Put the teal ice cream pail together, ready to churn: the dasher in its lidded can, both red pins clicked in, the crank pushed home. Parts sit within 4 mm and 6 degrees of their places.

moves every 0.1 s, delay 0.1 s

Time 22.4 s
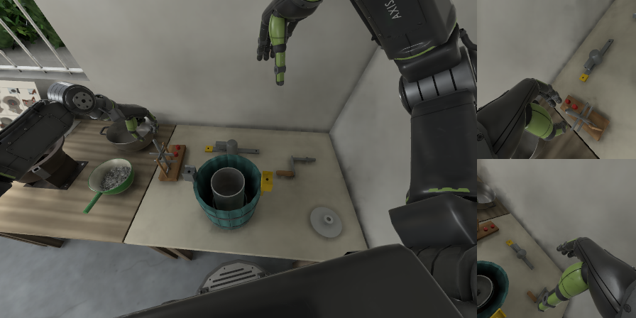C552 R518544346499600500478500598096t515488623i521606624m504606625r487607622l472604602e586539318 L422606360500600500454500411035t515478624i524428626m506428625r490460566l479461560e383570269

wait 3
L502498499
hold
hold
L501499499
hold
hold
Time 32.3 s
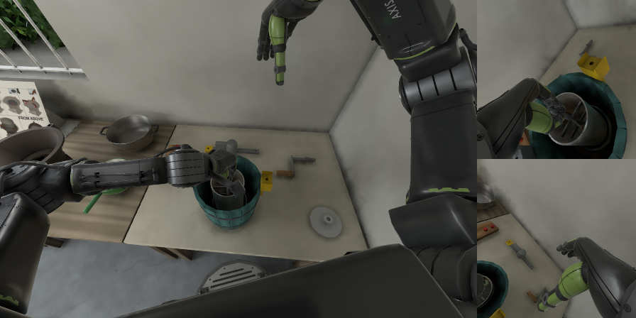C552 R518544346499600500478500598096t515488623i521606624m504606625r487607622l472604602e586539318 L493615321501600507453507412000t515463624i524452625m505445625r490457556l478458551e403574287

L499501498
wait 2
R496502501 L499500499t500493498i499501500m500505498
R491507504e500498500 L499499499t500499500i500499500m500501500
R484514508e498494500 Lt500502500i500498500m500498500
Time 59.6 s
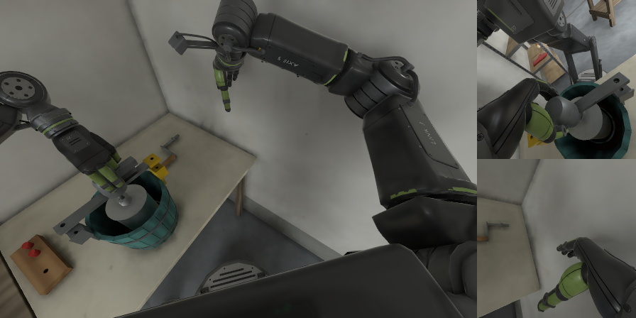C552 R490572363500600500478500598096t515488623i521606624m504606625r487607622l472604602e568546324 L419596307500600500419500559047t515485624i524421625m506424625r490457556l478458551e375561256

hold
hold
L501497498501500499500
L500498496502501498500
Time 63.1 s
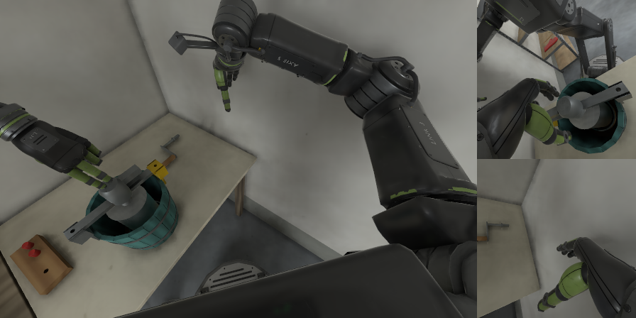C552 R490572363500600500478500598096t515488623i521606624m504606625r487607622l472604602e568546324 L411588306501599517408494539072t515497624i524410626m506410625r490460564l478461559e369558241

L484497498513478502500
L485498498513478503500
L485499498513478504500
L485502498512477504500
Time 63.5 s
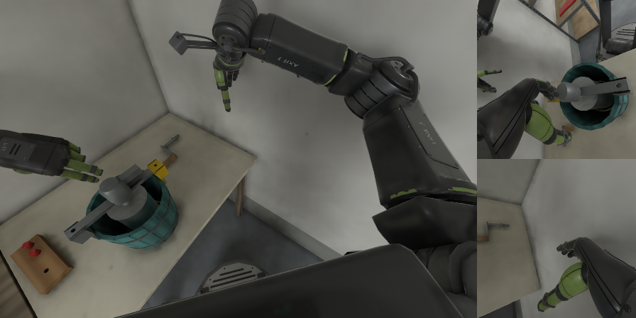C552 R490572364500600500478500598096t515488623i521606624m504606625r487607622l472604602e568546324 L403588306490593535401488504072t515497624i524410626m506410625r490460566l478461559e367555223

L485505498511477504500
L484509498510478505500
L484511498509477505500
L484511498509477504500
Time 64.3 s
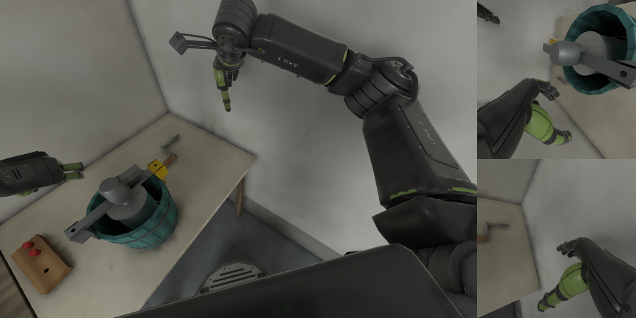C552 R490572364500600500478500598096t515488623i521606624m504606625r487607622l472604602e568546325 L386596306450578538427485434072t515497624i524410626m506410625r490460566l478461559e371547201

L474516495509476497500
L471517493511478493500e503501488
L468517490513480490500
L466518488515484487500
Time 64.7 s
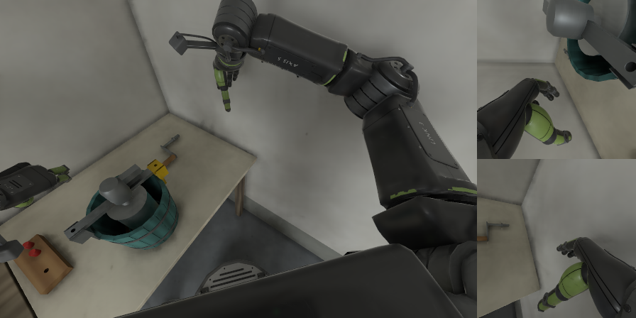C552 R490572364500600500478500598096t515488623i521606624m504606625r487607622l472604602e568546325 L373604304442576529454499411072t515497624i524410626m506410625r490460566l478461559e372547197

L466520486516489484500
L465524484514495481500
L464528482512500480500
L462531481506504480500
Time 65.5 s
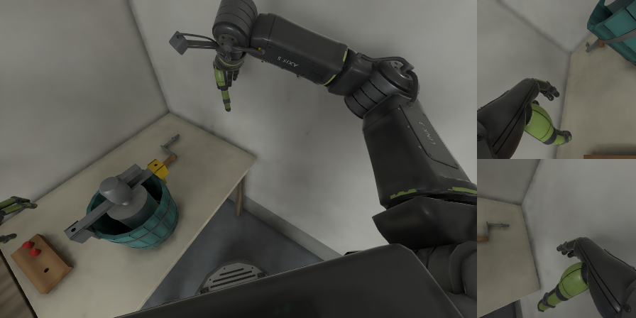C552 R490572364500600500478500598096t515488623i521606624m504606625r487607622l472604602e568546325 L342628292483590540475535410072t515497624i524410626m506410625r490460566l478461559e372550197

L469527484476501492500
L473528484479498494500
L477527487484496496500
L484520491491496498500
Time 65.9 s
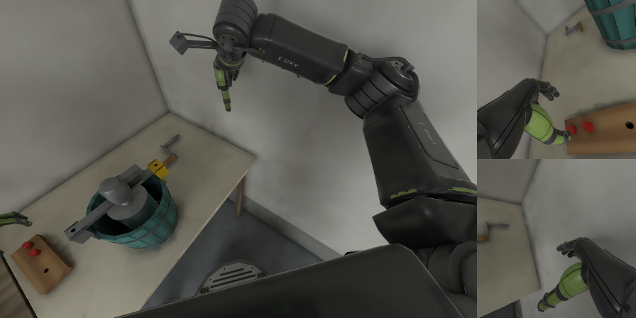C552 R490572364500600500478500598096t515488623i521606624m504606625r487607622l472604602e569546325 L329642285498600509475509404072t515497624i524410626m506410625r490460566l478461559e368557213

L492513495496497499500
L498505498
hold
L501498499500500501500
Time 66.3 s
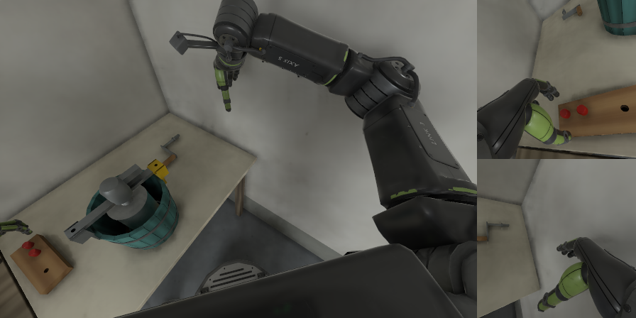C552 R490572364500600500478500598096t515488623i521606624m504606625r487607622l472604602e569546324 L324649282501600500479501402072t515497624i524410626m506410625r490460566l478461559e368563221

hold
L501499500t500495500i500505500m500506500
L501500502t500489500i500511500m500512500
L500502504t500489500i500511500m500512500
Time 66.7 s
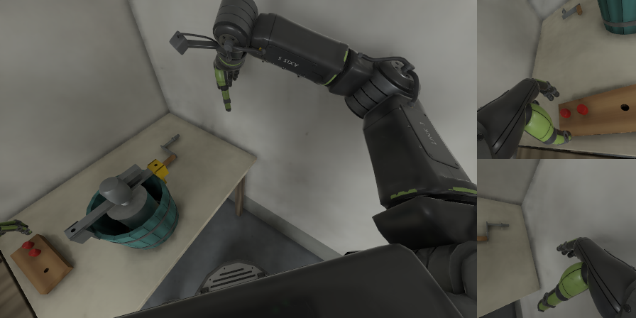C552 R490572364500600500478500598096t515488623i521606624m504606625r487607622l472604602e569546325 L324649282500600500479500402070t515496625i524411626m506411625r490460566l478461559e368563221

L499506506t500489500i500511500m500511500
L499511506t500492500i500505500m500505500
L500514504t500498500i500504500m500504500
L501515501t500497500
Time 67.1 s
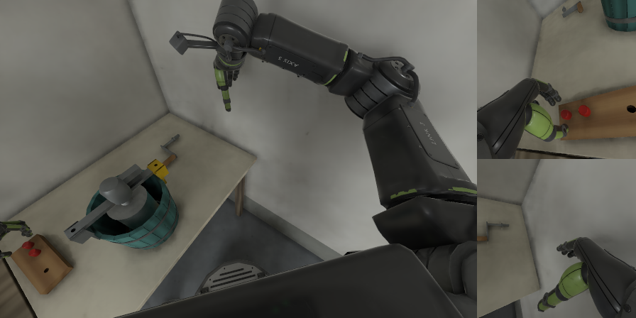C552 R490572364500600500478500598096t515488623i521606624m504606625r487607622l472604602e569546325 L323653285500600500479500402043t515483625i524425626m506425625r490460566l478461559e369566225

L501512499t501496499i500505499m500504499r500500499
L501507499t500499500i500501500m500501500r500499500
L501502499t500499500m500499500r500499500
Lt500501500r500500501
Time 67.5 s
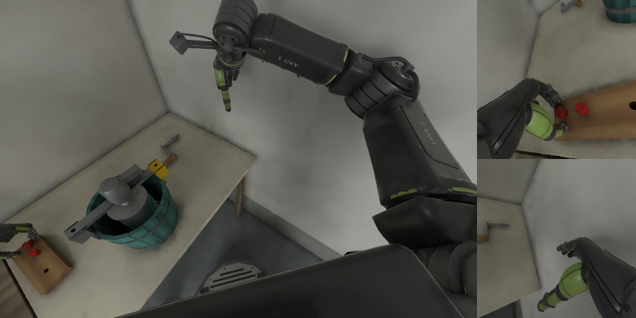C552 R490572364500600500478500598096t515488623i521606624m504606625r487607622l472604602e569546324 L323659285500600500479500402036t515479624i524428625m506428625r490460566l478461559e370571229

Lm500499500
hold
Lt500495500i500506500m500505500
hold
Li500506500m500505500
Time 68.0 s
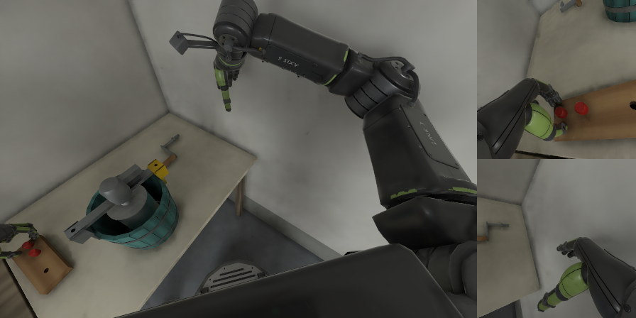C552 R490572364500600500478500598096t515488623i521606624m504606625r487607622l472604602e569546324 L323659285500600500479500402034t515478624i524430626m506429625r490460566l478461559e370572230

Lt500496500i500506500m500505500
Lt500497500i500506500m500505500
Lt500496500i500506500m500505500
Lt500496500i500506500m500505500
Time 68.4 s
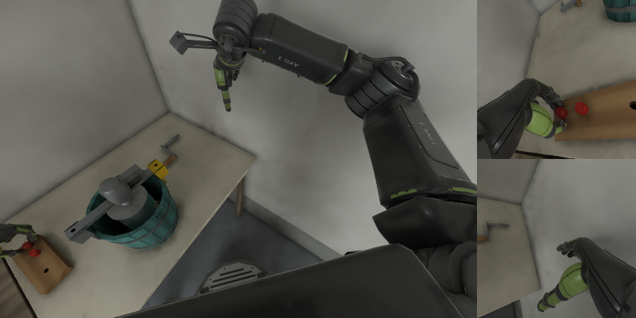C552 R490572364500600500478500598096t515488623i521606624m504606625r487607622l472604602e569546324 L323659285500600500479500402022t515473624i524437626m506435625r490460566l478461559e370572230

Lt500496500i500506500m500505500
Lt500501500i500501499m500505500
Lm500505500
Lm500505500
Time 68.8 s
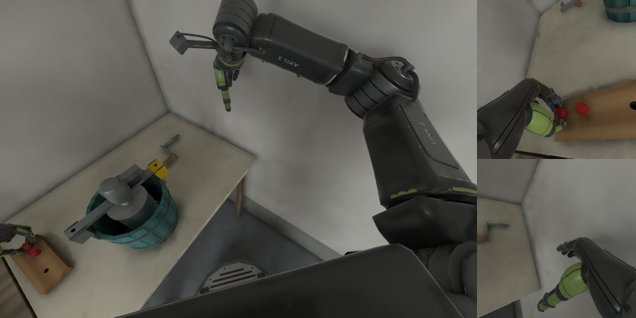C552 R490572364500600500478500598096t515488623i521606624m504606625r487607622l472604602e569546324 L323659285500600500479500402017t515472625i524440626m506441625r490460566l478461559e370572230

Lt500496499i499503499m500501499
Lt501489498i499506499m500503498r500500498l501500499
Lt501483496i498509498m500506497r500500497l501500497
Lm500506497
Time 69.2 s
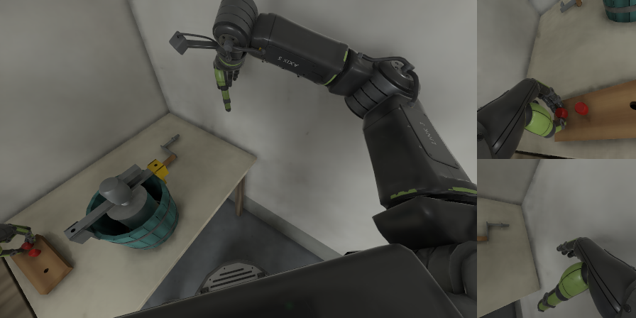C552 R490572364500600500478500598096t515488623i521606624m504606625r487607622l472604602e569546324 L323659285500600500479500402015t515471624i524440626m506442625r490460566l479461559e370572230

Lt501489497i499508497r500500497
Lr500500497l500500498
Lr500500497l501499498
Li498507498m499505498r500500497l501499498
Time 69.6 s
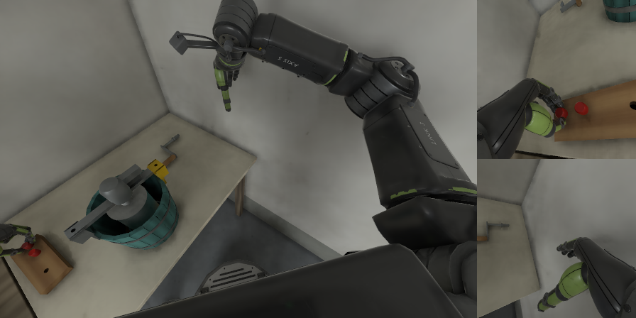C552 R490572364500600500478500598096t515488623i521606624m504606625r487607622l472604602e569546324 L323659285500600500479500402014t515471624i525441625m506443625r490460562l479461555e370572230

Lt501488497r500500497l500499498
hold
Lr500499497l500500498
hold
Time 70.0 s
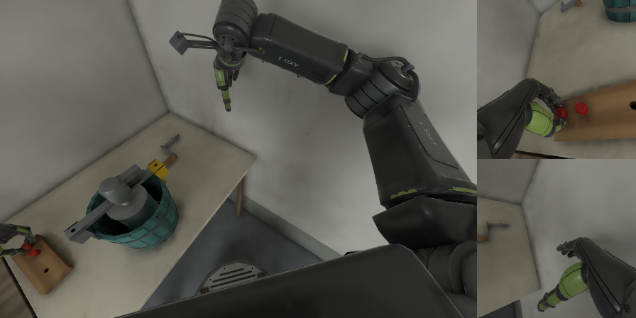C552 R490572364500600500478500598096t515488623i521606624m504606625r487607622l472604602e569546324 L323659285500600500479500402014t515471624i524440626m506443625r491460559l479460553e370572230

hold
L502495499m500504498r499499499l500499499
L502491499
L502484499
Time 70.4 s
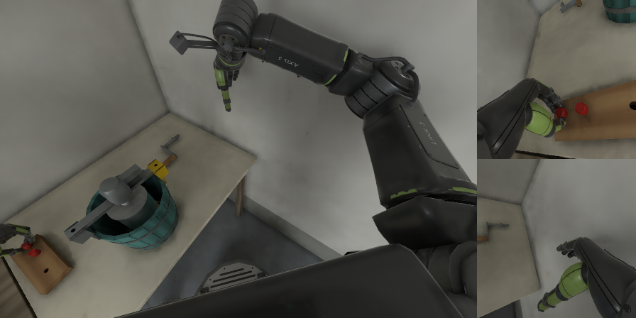C552 R490572364500600500478500598096t515488623i521606624m504606625r487607622l472604602e569546324 L323658285500600500479500402014t515470624i524440626m506442625r490459557l479459551e370571229

L502478499500501500500r500498499
L508473499500503500500
L516471499500505500500
L526468499500509500500
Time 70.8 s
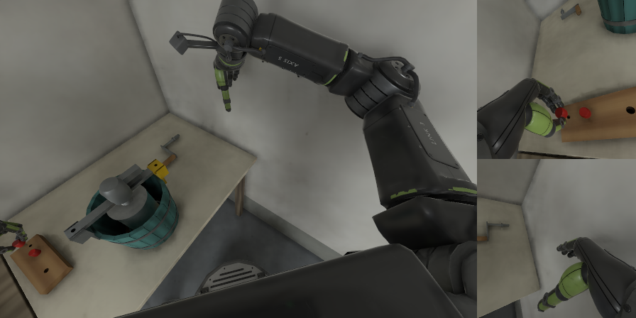C552 R490572364500600500478500598096t515488623i521606624m504606625r487607622l472604602e569546324 L325649285500600500476500403014t515470624i524440626m506442625r490457556l478459551e368564224

L535468499500514499500
L540467499500516499500i498508497
L542467499500516499500t501486496i498509497m500505498
L543467499500517499500t501484495i498510496
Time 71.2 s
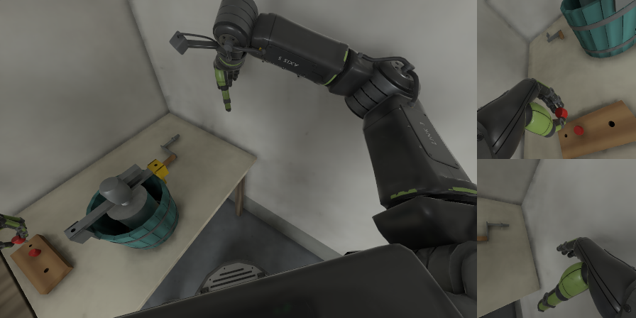C552 R490572364500600500478500598096t515488623i521606624m504606625r487607622l472604602e569546325 L340635285500600500457500410014t515471624i524440626m506443625r490457556l478459551e368555211

L543467499500517499500t501483495m500506498
L543467499500517499500
L542467499500517499500
L542467499500517499500
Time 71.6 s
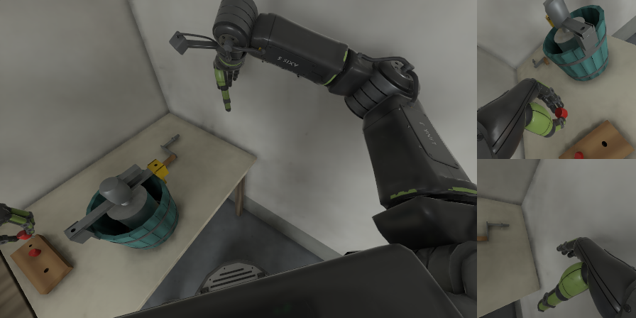C552 R490572364500600500478500598096t515488623i521606624m504606625r487607622l472604602e569546325 L358621284500600501435500424014t514470624i524441625m506442625r490457556l478459551e370551202

L542467499499517499500
L542467499499517499500
L543467500500517499500e498504501
L543471500500517499500
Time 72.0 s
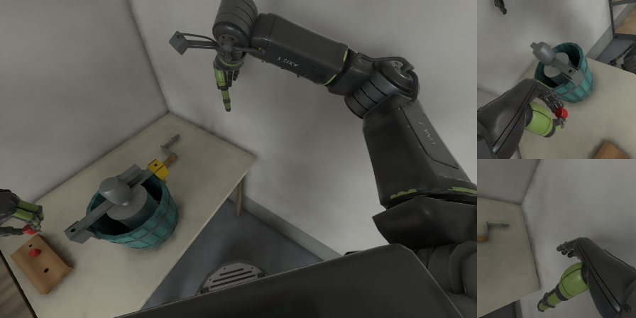C552 R490572364500600500478500598096t515488623i521606624m504606625r487607622l472604602e568546325 L376606284500600500418500443014t514470624i524441625m506442625r490457556l478459551e371549200

L544476500500518499500
L541487499500517499500
L536496499500514499500
L525502499500510499500t502486496i499509497m500505498
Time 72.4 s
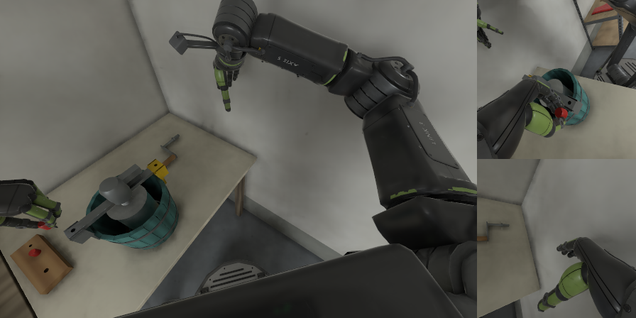C552 R490572364500600500478500598096t515488623i521606624m504606625r487607622l472604602e568546325 L394599283500600501406500466014t514470624i524441625m506442625r490457556l478459551e370551202

L514504499500505500500t501489497i499508497m500503498l500499500
L506503499
hold
Lt502489497
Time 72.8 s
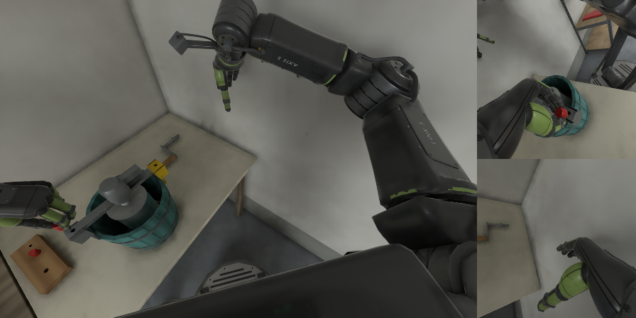C552 R490572364500600500478500598096t515488623i521606624m504606625r487607622l472604602e568546325 L399600283500600500404500472014t514470624i524441625m506442625r490457556l478458551e369551205

hold
hold
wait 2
L501499499
hold
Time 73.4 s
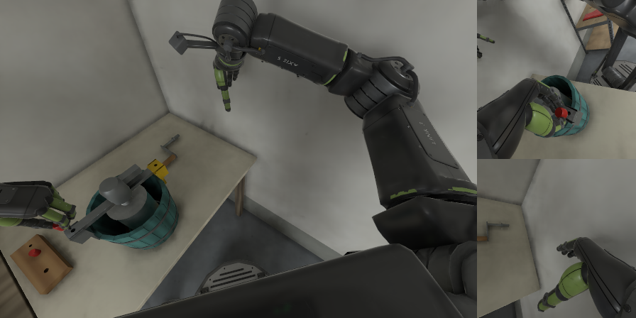C552 R490572364500600500478500598096t515488623i521606624m504606625r487607622l472604602e568546325 L399600283500600500404500472014t515470624i524441625m506442625r490457556l478458551e369551205

L501499499
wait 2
L502499499
L504500499502500499500
L505502498503500499500
L504502498503500499500
L503503499
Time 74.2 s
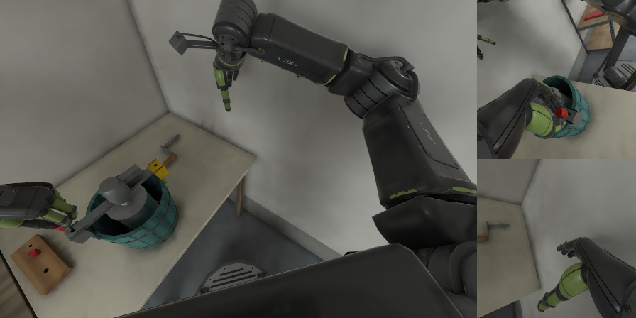C552 R490572364500600500478500598096t515488623i521606624m504606625r487607622l472604602e568546325 L400601283501600503404502472014t515470624i524441625m506442625r490457556l478458551e370551203

L502504499
L502504499
L502504500
L502505500t503489497m500503499
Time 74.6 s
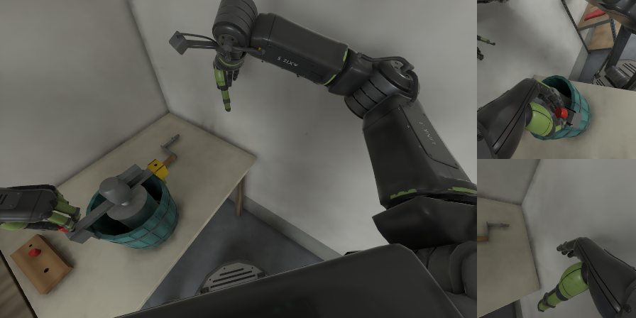C552 R490572364500600500478500598096t515488623i521606624m504606625r487607622l472604602e568546325 L401603283502600504404503472014t514470624i524441625m506442625r490457556l478458551e370551203

L501505499t503487496i498509497
L501505499t503485496i498510497m500504499
L502506499t503483495m500505498
L502506499i497511496
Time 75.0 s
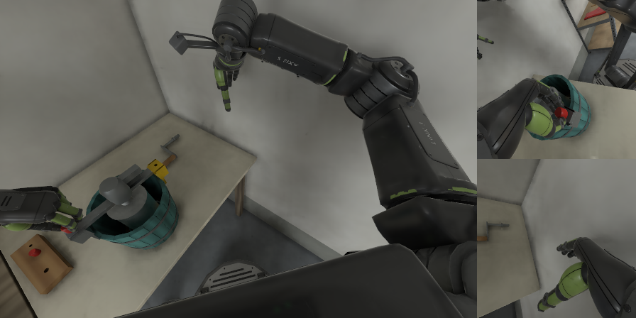C552 R490572364500600500478500598096t515488623i521606624m504606625r487607622l472604602e568546325 L401605283502600504404503472014t515470624i524441625m506442625r490457556l478458551e370551203

L501507499
L501509499m500504499
L501510500
L501508500
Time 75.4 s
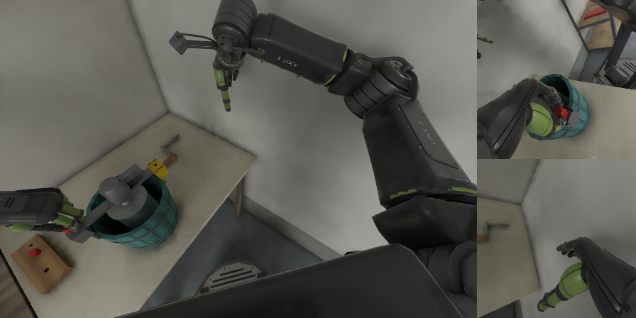C552 R490572364500600500478500598096t515488623i521606624m504606625r487607622l472604602e568546325 L400607283501600504404503472013t515470624i523441625m506443625r490457556l478458551e370551204

Lt502483495i499508497m500506497
hold
hold
L501506500t501491498i499504499m500503499
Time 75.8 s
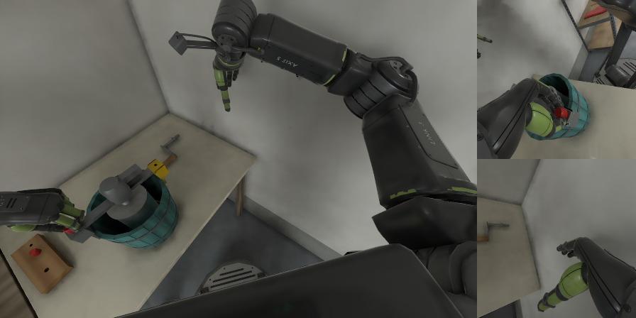C552 R489572364500600500478500598096t515488623i521606624m504606625r487607622l472604602e568546325 L400607284501600504404503472013t515471624i524442625m506444624r490457556l478458551e369551204

L501504500t499500500i499500500m500500501
Lt500502500i499498500m500497500
L501503499t500504500i500496500m500495500
L501500499t500508500i500488500m500485500r500501502l500501501
L501496499t500509500i500486501m500487501r500503504l501502505
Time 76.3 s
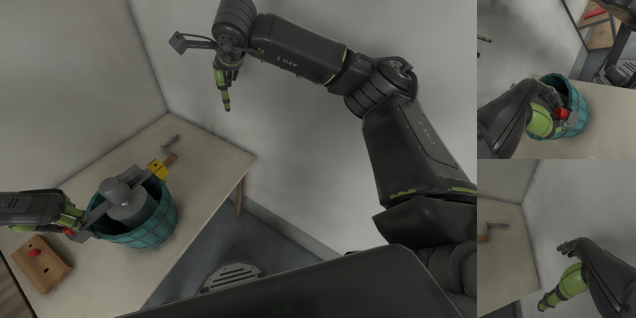C552 R489572364500600500478500598096t515488623i521606624m504606625r487607622l472604602e568546325 L401608283502600504404503472018t515473624i523440624m506442624r490457556l478458551e370551204

L501488499t500510501r500501505l500501503
L500480499t500502500i500497500r500501503l501502505
L496477499500499500500t500497500i500501500r500500502l500501504
L489479498500496500500r500500502
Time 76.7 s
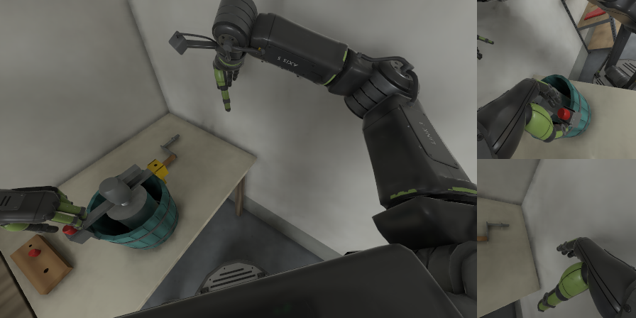C552 R490572364500600500478500598096t515488623i521606624m504606625r487607622l472604602e568546325 L401603283502600504404503472040t515483624i523427625m506429625r490459561l478460555e370551203

L478488497499493500500r500500502
L467497496499490500500r500500502l501500501
L462508496500488500500t500499500r500500502l501500501
L461518496499488501500r500500502
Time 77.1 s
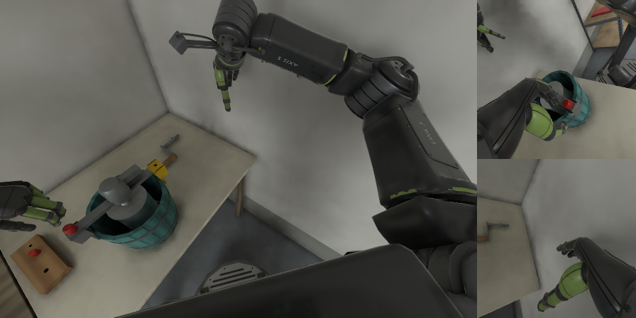C552 R490572364500600500478500598096t515488623i521606624m504606625r487607622l472604602e568546325 L390598282502600503407503463035t515479624i523428625m506429625r490459563l478461558e371550200

L462526496499488501500r500500502e500502497
L464530496500489501500e499504502
L465531496500489501500r500501501
L466532496499489501500
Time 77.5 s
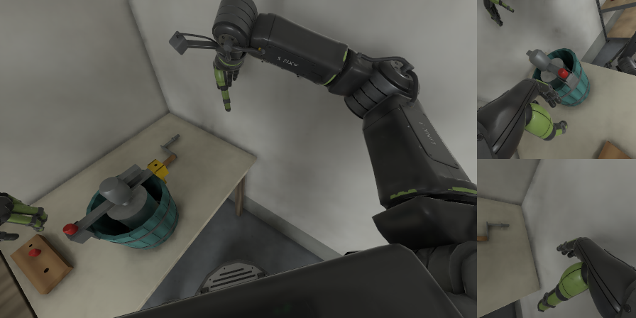C552 R490572364500600500478500598096t515488623i521606624m504606625r487607622l472604602e568546325 L373609281501600503415502447035t515478624i523428625m506429625r490459565l479461559e371550198

L466532496499489501500
L466532496500490501500
L466531497500490501500
L466531497500489501500
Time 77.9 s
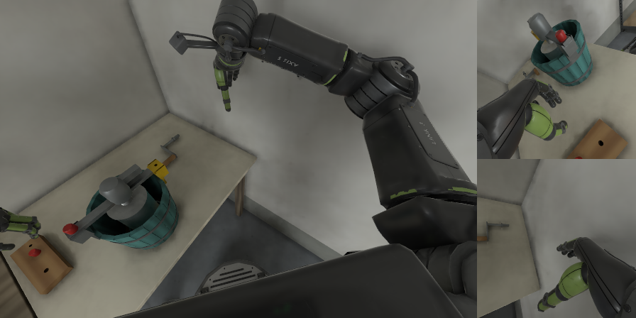C552 R490572364500600500478500598096t515488623i521606624m504606625r487607622l472604602e568546325 L357624280501600501425501433035t515478624i523428625m506429625r490460566l479461559e370551203

L466532496500489500500
L466532496500489501500
L471530497500491501500
L477527498500493501500
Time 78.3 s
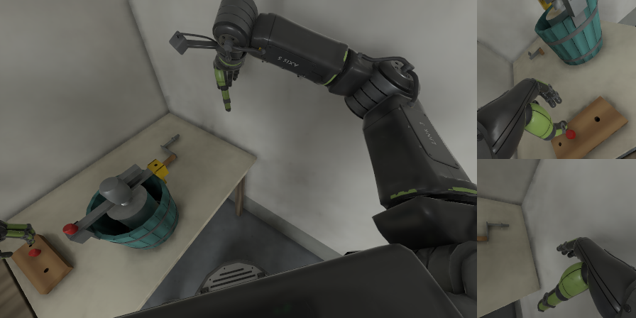C552 R490572364500600500478500598096t515488623i521606624m504606625r487607622l472604602e569546325 L341639279501600501438501422035t515478624i523428625m506429625r490460566l479461559e368556213

L486520499500495501500
L494512499
L499504499
L501500499
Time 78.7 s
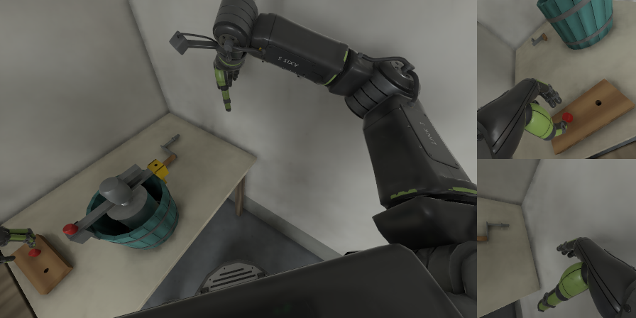C552 R490572364500600500478500598096t515488623i521606624m504606625r487607622l472604602e569546324 L334649278500600500444501417035t515478624i523428625m506429625r490460566l479461559e368562221

hold
hold
hold
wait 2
L502497500
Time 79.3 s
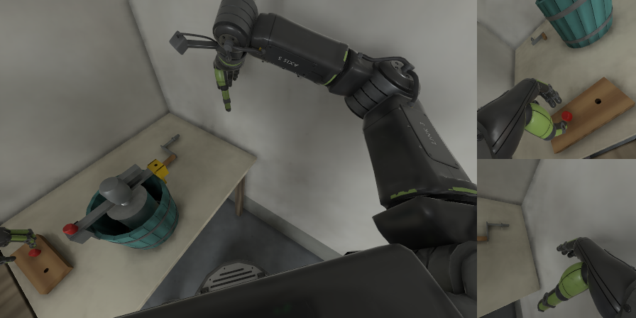C552 R490572364500600500478500598096t515488623i521606624m504606625r487607622l472604602e569546325 L334650278500600500444500417035t515478624i523428625m506429625r490460566l479461559e368563221

hold
hold
hold
L501501500t500502500i500498500m500498500
L500504501
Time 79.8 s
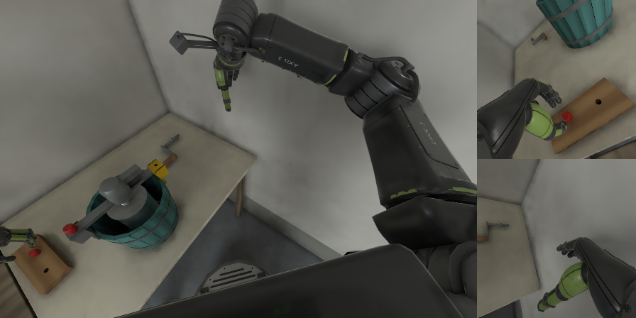C552 R490572364500600500478500598096t515488623i521606624m504606625r487607622l472604602e569546325 L334650278500600501444500417035t515478624i523428625m506429625r490460566l479461559e368562221

L499509501
L499513501
L500514501
L501514500
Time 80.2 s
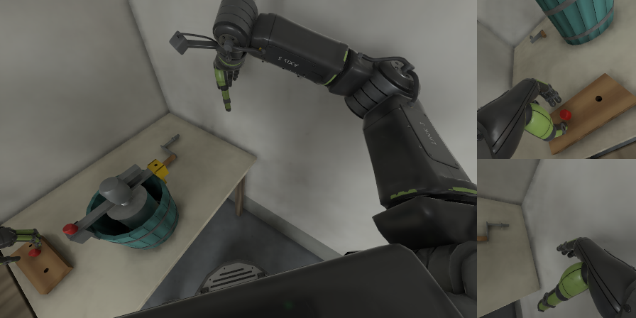C552 R490572364500600500478500598096t515488623i521606624m504606625r487607622l472604602e569546325 L333655279500600500444501417038t515480624i523427625m506427625r490460566l479461559e369566225

L502511500
L502506499
hold
hold
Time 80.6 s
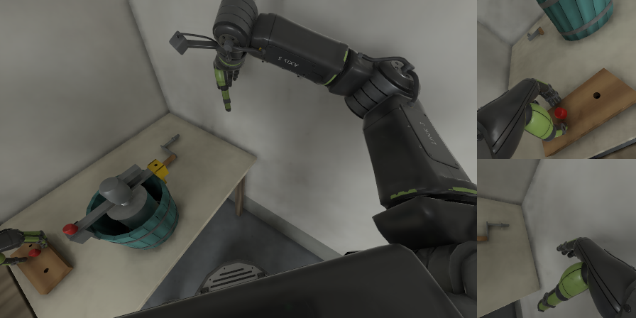C552 R490572364500600500478500598096t515488623i521606624m504606625r487607622l472604602e569546324 L333660279500600500444500417038t515480624i523427625m506427625r490460566l479461559e370570228

L501498500
hold
hold
L501498499t500495500i500505500m500505500
hold
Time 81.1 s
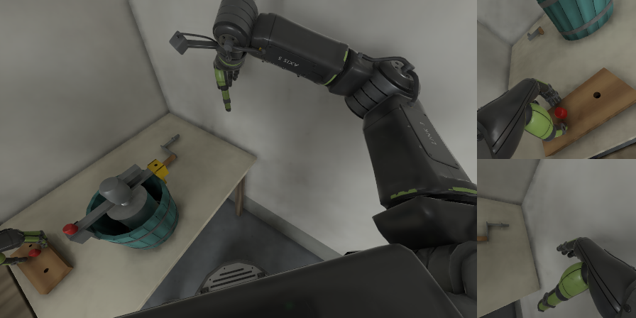C552 R490572364500600500478500598096t515488623i521606624m504606625r487607622l472604602e569546324 L333660279500600500444500417038t515480624i523427625m506427625r490460566l479461559e370571228

Lt500495500m500505500
Lt500496500i500505500m500505500
Lt500496500i500505500m500505500
Lt500496500i500505500m500505500
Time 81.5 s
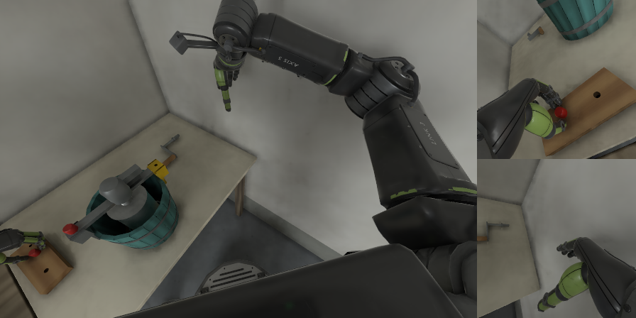C552 R490572364500600500478500598096t515488623i521606624m504606625r487607622l472604602e569546325 L333660279500600500444500417026t515474624i523433625m506434625r490460566l479461559e370571228

Lt500496500i500505500m500505500
Lt500496500i500505500m500505500
Lt500496500i500505500m500505500
Lt500501500i500500499m500505500
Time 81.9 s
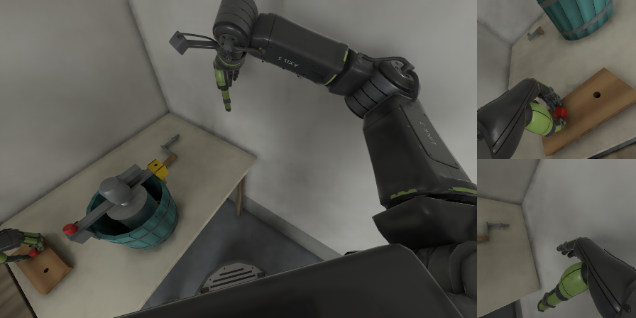C552 R490572364500600500478500598096t515488623i521606624m504606625r487607622l472604602e569546325 L333660279500600500444500417017t515471625i524438626m506440625r490460566l479461559e370571228

Lt500498499i500502499m500501499
Lt501491497i499505498m500502498r500500499
Lt502484495i499508498m500504497r500500497l500500497
Lt501486496i499507498
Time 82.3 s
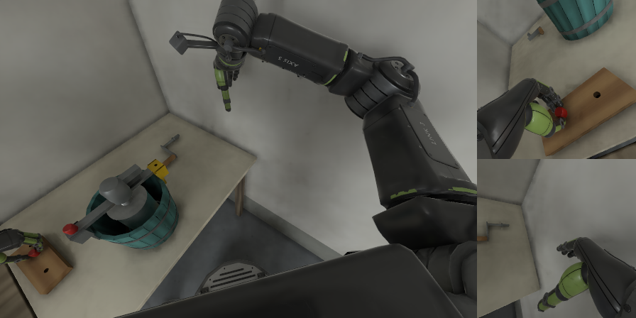C552 R490572364500600500478500598096t515488623i521606624m504606625r487607622l472604602e569546325 L333660279500600500444500417015t515470624i524439625m506441625r490460565l479461559e370571228

Lr500500497
L502497499m500505498r500500497l501499498
L502495499i498508498l501499498
L501491499t502487497r500500497l501499498
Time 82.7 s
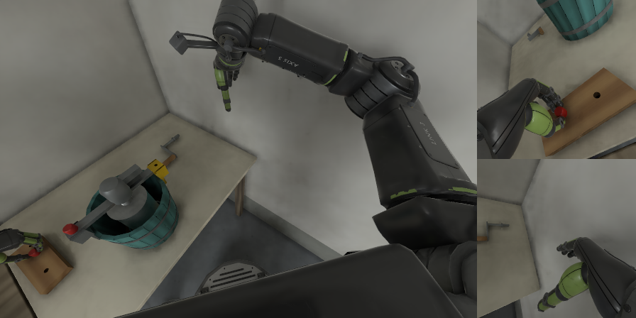C552 R490572364500600500478500598096t515488623i521606624m504606625r487607622l472604602e569546324 L333659279500600500444500417014t515469624i524439625m506441625r490460561l479460556e370570228

L502484499r500500497l500500498
L504477500m500506498l500500498
L508472503500502500500t502486496i499509497r500499498l500500498
L515470506500504500500l500499498
